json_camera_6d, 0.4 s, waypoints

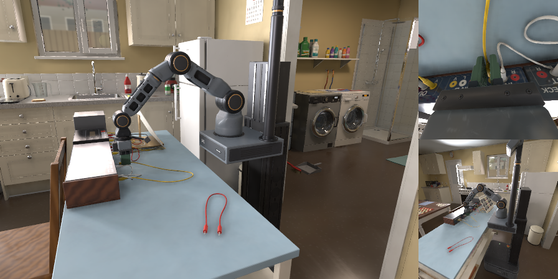R -367 97 1157, 0 96 28, 40 26 -88, 11. Base. Camera 472, 1 -96 -28
{"arm": {"position": [-0.367, 0.097, 1.157], "rotation": [0.917, -0.111, 0.382, 0.398, 0.260, -0.880], "gripper": 0.011}, "base": [0.000, 0.000, 0.000]}

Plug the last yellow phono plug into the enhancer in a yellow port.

{"arm": {"position": [-0.376, 0.098, 1.154], "rotation": [0.917, -0.112, 0.382, 0.398, 0.260, -0.880], "gripper": 0.000}, "base": [0.000, 0.000, 0.000]}
